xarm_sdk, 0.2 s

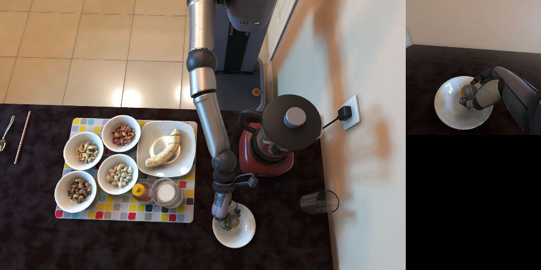R 793 -50 62, 45 49 -74, 81 -58 11, 23, tips 12 15 105, 12 62 105, 5 37 53, -9 36 47. Camera 786 -143 915, -30 -1 -95, -3 100 0
arm.set_servo_cartesian([793.3, -50.4, 61.6, 171.7, -41.3, 59.8])
arm.set_gripper_position(237)
arm.move_thumb(12.5, 14.6, 104.7)
arm.move_index(12.2, 61.9, 105.2)
arm.move_middle(5.4, 37.4, 53.1)
arm.move_ring(-8.7, 36.4, 46.9)

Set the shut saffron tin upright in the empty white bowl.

arm.set_servo_cartesian([791.0, -49.1, 37.3, 172.5, -40.4, 60.3])
arm.set_gripper_position(79)
arm.move_thumb(12.8, 23.6, 103.6)
arm.move_index(14.1, 53.9, 104.4)
arm.move_middle(5.5, 37.5, 53.0)
arm.move_ring(-8.7, 36.5, 46.8)
